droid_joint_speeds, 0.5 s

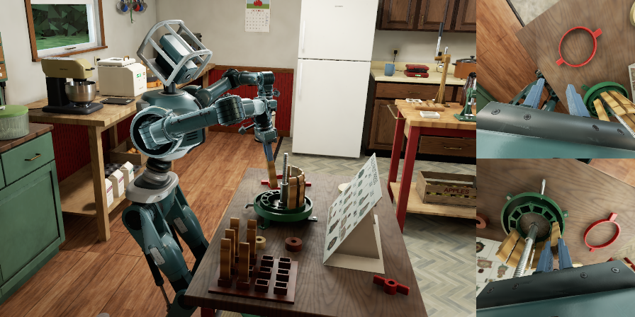R joints 113 16 -103 104 -80 72 55, 422 18 228, 19 10 -98, -51 86 -1, 11. L joints 127 68 -108 120 -70 98 -81, 360 289 282, 1 0 -100, 74 -68 1, 44. Torso joints 411. Base. Camera 616 -1592 799, -18 92 -34, 98 20 2

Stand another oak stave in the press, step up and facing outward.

[-0.03, 0.03, -0.02, -0.02, -0.02, -0.02, -0.05, 1.00, 0.00, 0.00, 0.00, 0.00, 0.00, 0.00, 0.00, 0.60, 0.000, 0.000, 0.000, 0.000]
